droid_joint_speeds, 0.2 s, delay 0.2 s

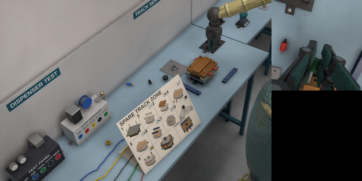R joints 127 46 40 103 -69 -66 -60, 746 -324 115, 0 -1 -100, -98 -18 0, 12. Torso joints 644. Base. Camera -333 953 1440, 60 -38 -70, -62 -78 -11

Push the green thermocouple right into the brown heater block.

[0.00, 0.00, 0.00, 0.00, 0.00, 0.00, 0.00, 1.00, 0.000, 0.000, 0.000, 0.00]
